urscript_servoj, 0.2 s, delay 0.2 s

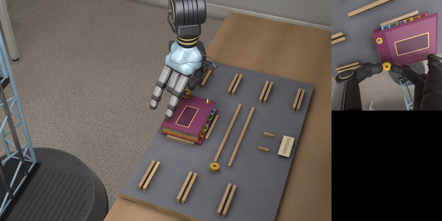R joints -24 71 -16 107 83 16 52, 609 96 78, 1 1 -100, -44 -90 -1, 17, tips 0 -22 158, 30 111 168, 0 19 161, -30 111 168. Torso joints 852. Camera 867 -978 1002, -21 71 -67, 96 28 -1
servoj([-0.4176, 1.2357, -0.2816, 1.8727, 1.4501, 0.2777, 0.9118])
rq_move(226)
set_thumb([0.000, -0.022, 0.158])
set_index([0.030, 0.111, 0.168])
set_middle([0.000, 0.019, 0.161])
set_ring([-0.030, 0.111, 0.168])
set_torso([0.852])

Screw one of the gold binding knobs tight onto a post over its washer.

servoj([-0.4793, 1.2540, -0.3489, 1.8711, 1.4910, 0.3415, 1.6151])
rq_move(251)
set_thumb([0.000, -0.020, 0.157])
set_index([0.030, 0.111, 0.167])
set_middle([0.000, 0.017, 0.159])
set_ring([-0.030, 0.111, 0.167])
